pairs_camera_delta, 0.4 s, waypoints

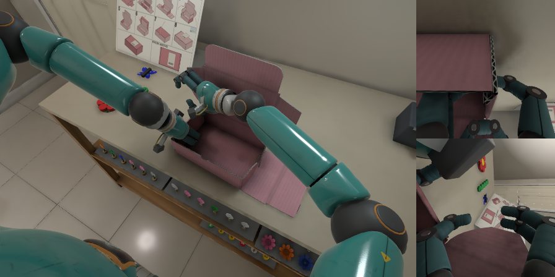R -72 -135 633, -70 -28 66, -31 -72 -62, 46, tips 0 -31 129, 12 32 130, -12 31 130. L -61 -11 676, 30 22 93, -80 -48 37, 8, tips 0 15 128, 12 -11 129, -12 -9 130. Base. Camera 1320, -4 -58 -81

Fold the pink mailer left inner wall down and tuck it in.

R: position x=+0 y=+9 z=+13 rotation rx=-0.2 ry=+0.0 rz=+0.0 grip=+3 thumb thumb_x=+0 thumb_y=-3 thumb_z=+0 index index_x=+0 index_y=+1 index_z=+0 middle middle_x=+0 middle_y=+1 middle_z=+0 | L: position x=+0 y=+2 z=+2 rotation rx=-0.3 ry=+0.1 rz=+0.0 grip=-7 thumb thumb_x=+0 thumb_y=-1 thumb_z=+1 index index_x=+0 index_y=+0 index_z=+1 middle middle_x=+0 middle_y=+7 middle_z=-5 | base forward=+0 left=+0 turn_left=+0.0
